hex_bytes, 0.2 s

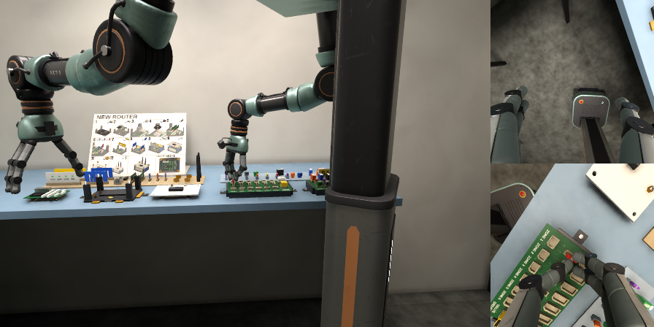R -41 273 1037, -11 99 1, -70 -8 71, 0, tips 0 -7 146, 12 8 147, -12 7 147. L -459 179 677, 0 100 0, 49 0 87, 126, tips 0 75 145, 12 -74 147, -12 -74 147. Base. Camera 334, 0 21 98, 100 1 0

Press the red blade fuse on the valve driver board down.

8057FF7F8800800800FFF8008307E38007E37F28007E77F5800800800800800800000800800800800800800800800800800800800
